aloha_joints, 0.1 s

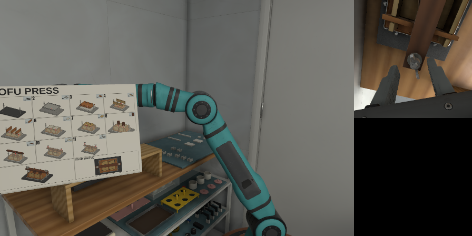R joints -48 26 64 0 89 -80, 633 635 149, 0 1 -100, -79 -61 -1, 44. Base. Camera -340 890 489, 73 -65 -22, -66 -75 1
[-0.838, 0.452, 1.123, 0.001, 1.555, -1.393, 0.40, 0.000, 0.000, 0.000]

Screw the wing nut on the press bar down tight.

[-0.860, 0.500, 1.043, -0.007, 1.590, -1.415, 0.40, 0.000, 0.000, 0.000]
